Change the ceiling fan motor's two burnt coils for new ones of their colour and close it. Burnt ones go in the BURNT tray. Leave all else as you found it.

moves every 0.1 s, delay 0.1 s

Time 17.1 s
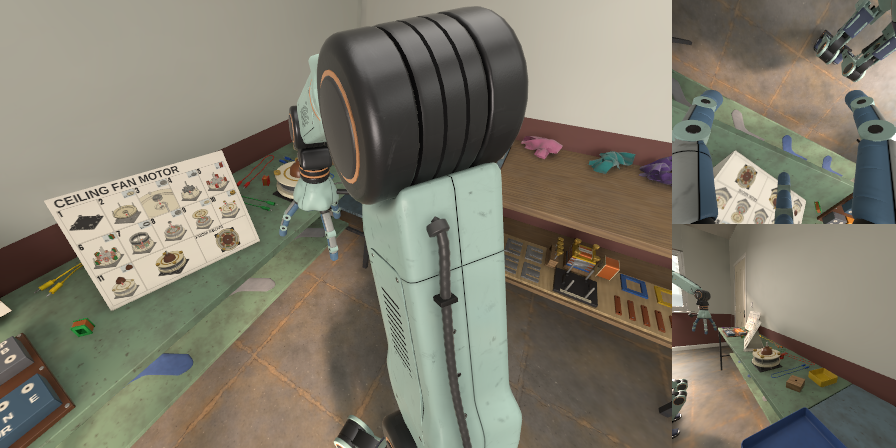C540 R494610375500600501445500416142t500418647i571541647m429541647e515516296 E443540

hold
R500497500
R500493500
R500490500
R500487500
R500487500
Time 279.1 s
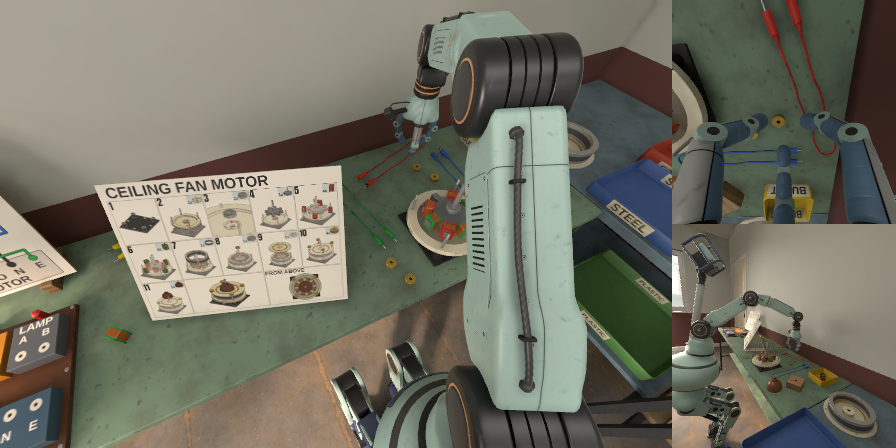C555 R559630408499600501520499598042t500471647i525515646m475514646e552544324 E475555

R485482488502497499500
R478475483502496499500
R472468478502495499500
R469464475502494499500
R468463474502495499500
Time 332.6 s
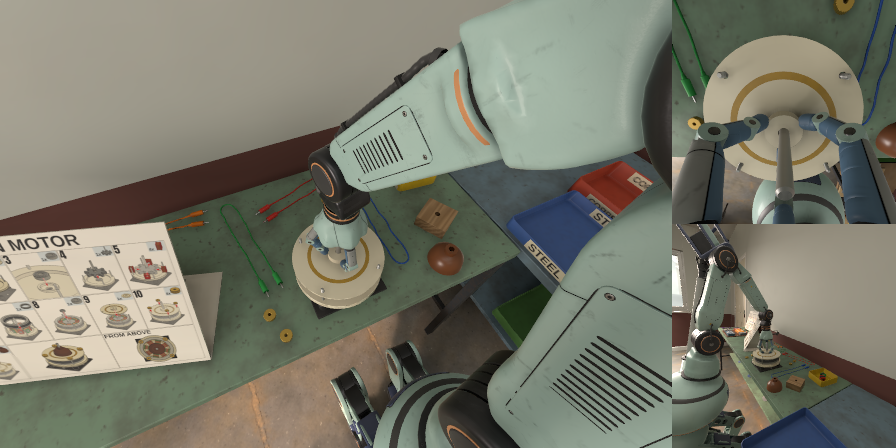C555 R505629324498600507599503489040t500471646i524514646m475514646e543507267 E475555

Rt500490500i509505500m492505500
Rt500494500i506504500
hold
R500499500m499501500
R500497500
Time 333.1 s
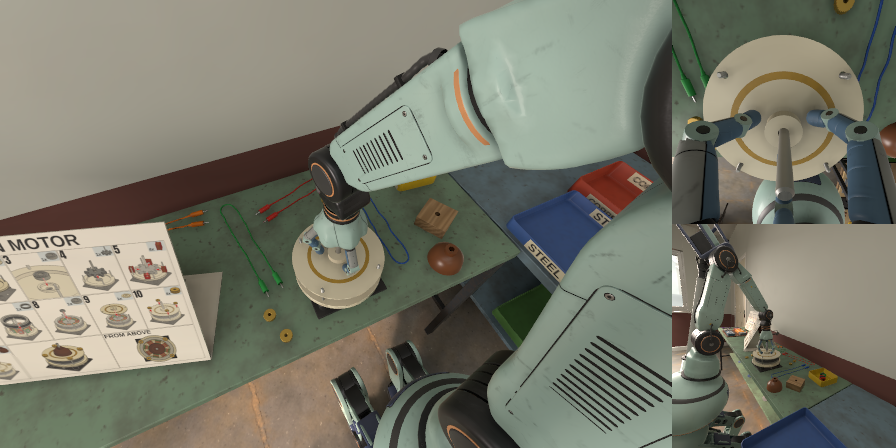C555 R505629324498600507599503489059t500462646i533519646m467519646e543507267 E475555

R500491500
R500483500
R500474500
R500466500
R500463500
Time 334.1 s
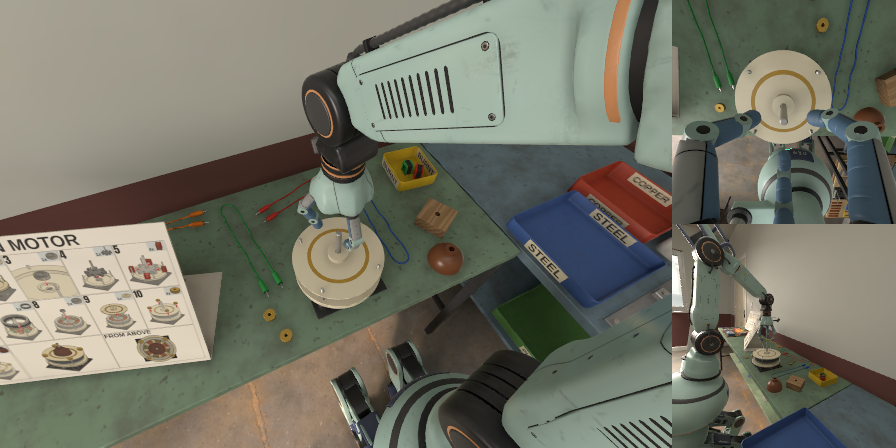C555 R505604323497600507599503489060t500462646i533519646m467519647e552504255 E475555

hold
hold
hold
R500500506500498500500t500505501i495497501m505497500
R501500514500495499500t500510501i491495501
R501500525500491499500t500504500i496498500
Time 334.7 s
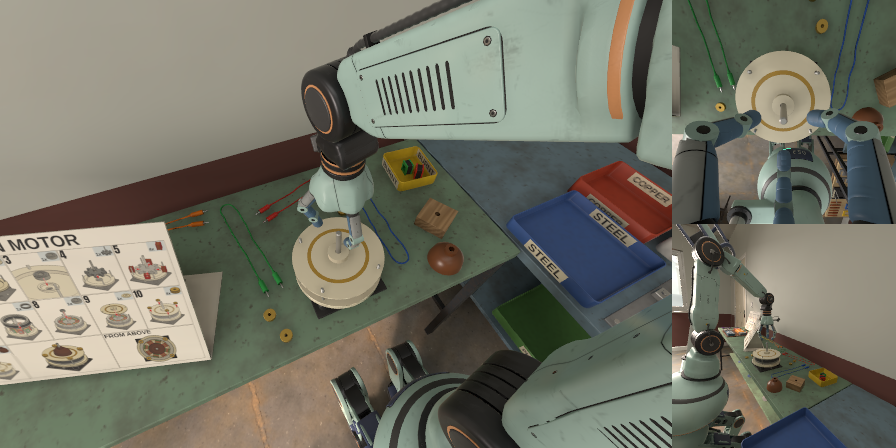C555 R505604324497600507599503490058t500463646i532519646m468518647e551504255 E475555

R502500535499487499500t500506500i495497500m505497500
R503501545499483499500t500503499i497498499m503499499
R503503550499480499500t500507498i492495497m507496497
R503510546500479499500t500502499i496498499m503498499
R503519540500479499500t500506498i492496497m508495497
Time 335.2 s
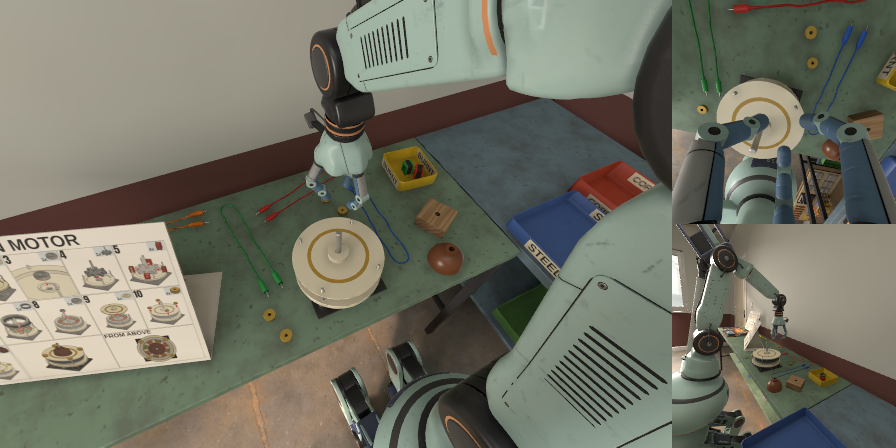C555 R507605345498600504599501517040t500473646i524514646m475515646e542507270 E475555

R502530532500479499500t500498501i503502501m499501501
R502541526499478499500
R501546521500479499500m496502502
R501547518500479499500
R501543516500481499500
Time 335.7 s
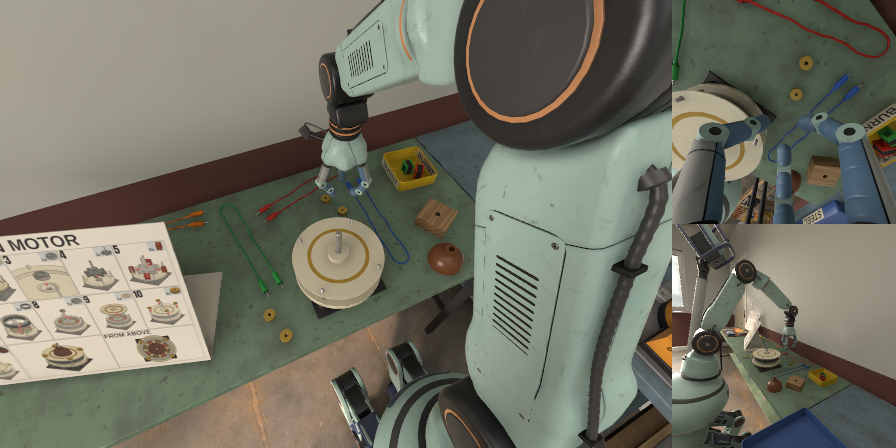C555 R509623362499600501584500555038t500473646i523514646m477514646e535516290 E475555

R501537513500485500500
R501527509500489500500
R501516506500493500500
R500507503
hold
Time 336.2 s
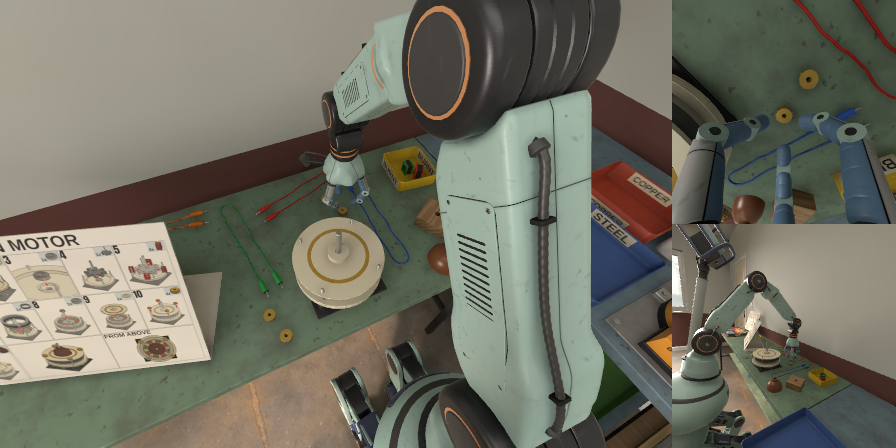C555 R509640368500600500567500574039t500472646i524514646m476514646e532525303 E475555

R500500499
hold
hold
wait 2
R500503500
R500508500
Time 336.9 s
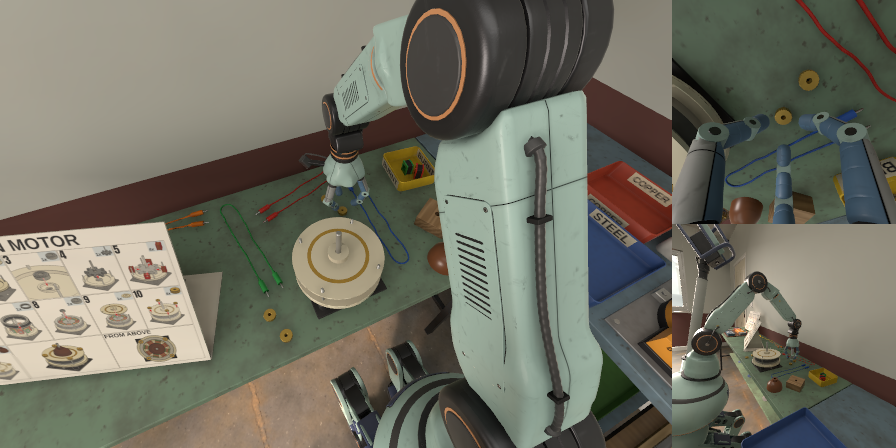C555 R509641368500600500567500575039t500472646i524514646m476514646e532525303 E475555

R500513500
R499517499
R499517499
R500514500
R500510500
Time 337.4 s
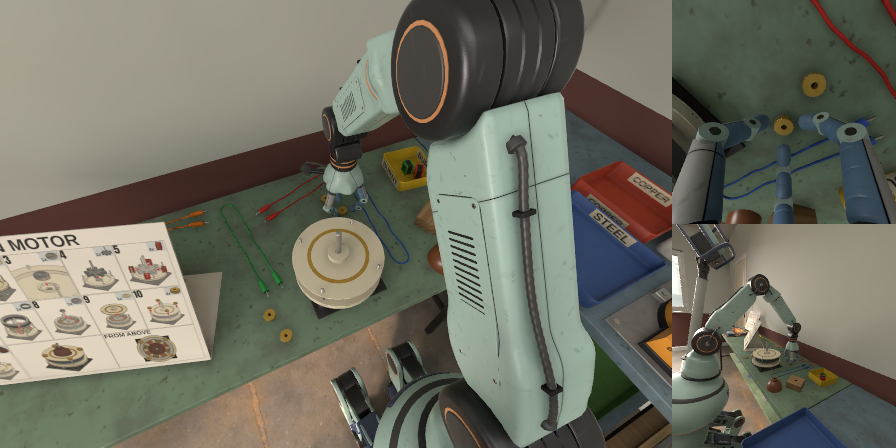C555 R509648368500600500567500575039t500472646i524514646m476514646e530528306 E475555

R500505500
hold
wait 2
Rt500504500i497498500m504498500
hold
Rt500504500
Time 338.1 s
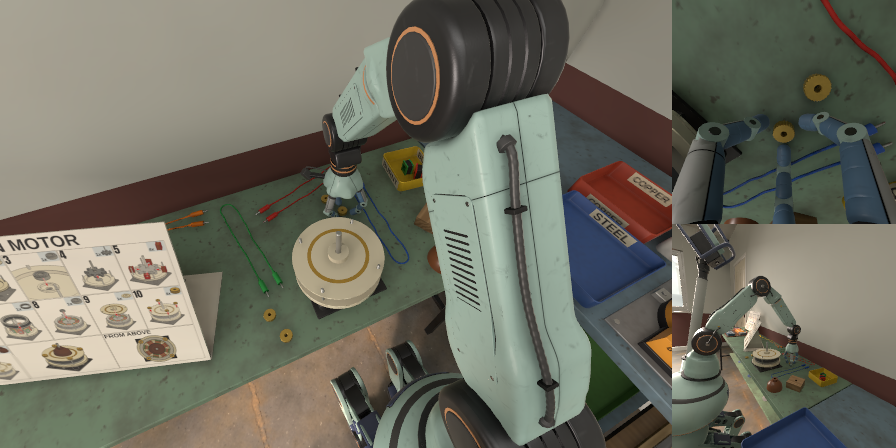C555 R509651368500600500567500575039t500473646i524514646m476513646e530529307 E475555

Rt500504500i497498500m504498500
Rt500504500i497498500m504498500
Rt500504500i497498500
Rt500504500i497498500m504498500
Rt500504500i497498500m504498500
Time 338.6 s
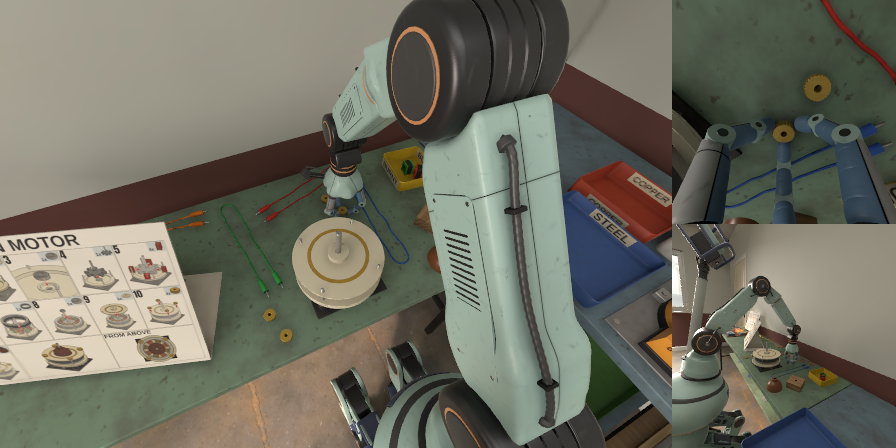C555 R509651368500600500567500575026t500480646i519511646m482510646e530529307 E475555

Rt500504500i497498500m504498500
Rt500499500i499500500m499500500
Rt500504498i494497498m506496497
R500501500t500509495i488494494m512492493
Rt500514493i484491491m517490490
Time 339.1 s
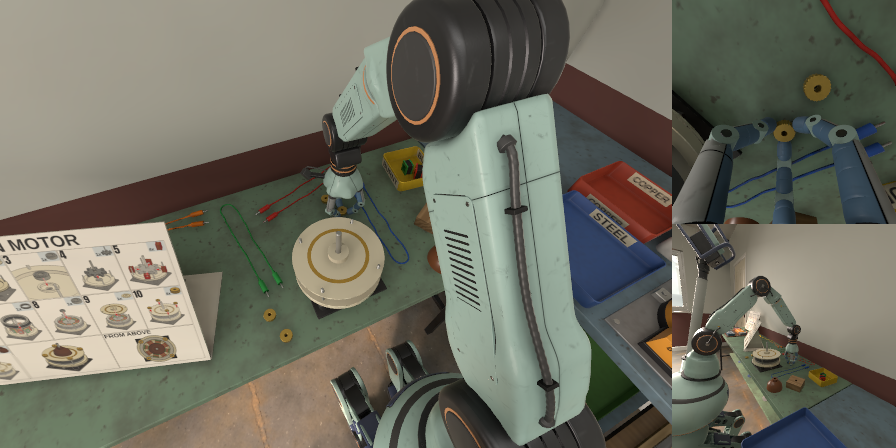C555 R509651368500600500567500575023t500481647i517510646m484510647e530529307 E475555

Rt500509496i490494495m511493494
hold
Ri491494496m510493495
hold
hold
R500497500
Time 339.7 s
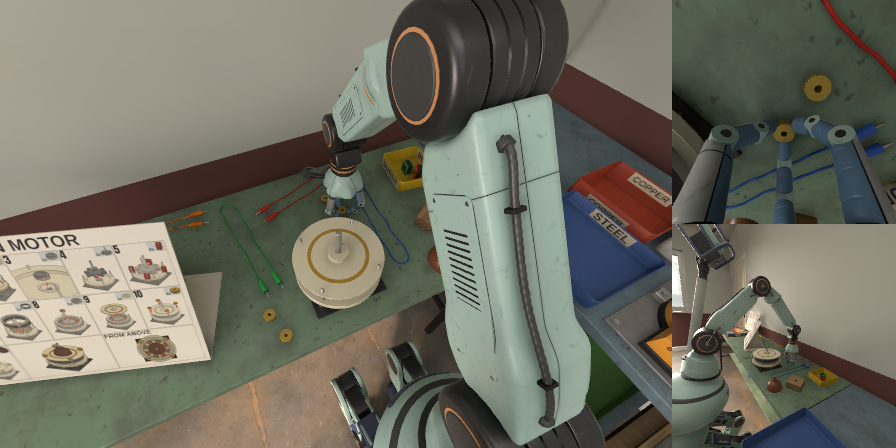C555 R509651368500600500567500575020t500482646i516509646m485509646e530529307 E475555

R500493500500499500500
R500487500500496500500
R500482500500492500500
R500476500500482500500
R500473500500472500500
